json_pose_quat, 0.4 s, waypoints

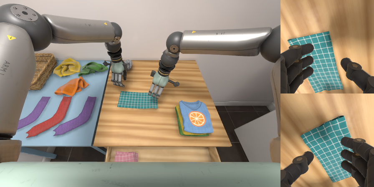R 534 -92 904, -4 16 -99, -92 38 10, 46, tips 0 -33 145, 23 31 147, 0 31 147, -23 31 146. L 611 113 906, -16 -8 -98, 91 -39 -11, 46, tips 0 32 145, 23 -31 146, 0 -31 147, -23 -31 147. Base. Head 0 54. Camera 129 -1 1451, 58 0 -82, 0 -100 0
{"right": {"position": [0.534, -0.092, 0.904], "rotation": [0.027, -0.549, 0.832, 0.078], "gripper": 0.046, "thumb": [0.000, -0.033, 0.145], "index": [0.023, 0.031, 0.147], "middle": [0.000, 0.031, 0.147], "ring": [-0.023, 0.031, 0.146]}, "left": {"position": [0.611, 0.113, 0.906], "rotation": [0.009, -0.829, -0.552, 0.089], "gripper": 0.046, "thumb": [0.000, 0.032, 0.145], "index": [0.023, -0.031, 0.146], "middle": [0.000, -0.031, 0.147], "ring": [-0.023, -0.031, 0.147]}, "base": [0.000, 0.000, 0.000], "head": [0.001, 0.950]}

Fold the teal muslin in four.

{"right": {"position": [0.507, -0.068, 0.902], "rotation": [0.046, -0.445, 0.892, 0.057], "gripper": 0.048, "thumb": [0.000, -0.034, 0.145], "index": [0.023, 0.032, 0.147], "middle": [0.000, 0.032, 0.147], "ring": [-0.023, 0.032, 0.146]}, "left": {"position": [0.619, 0.092, 0.903], "rotation": [0.000, -0.892, -0.446, 0.078], "gripper": 0.048, "thumb": [0.000, 0.034, 0.145], "index": [0.023, -0.032, 0.146], "middle": [0.000, -0.032, 0.147], "ring": [-0.023, -0.032, 0.147]}, "head": [0.003, 0.950]}
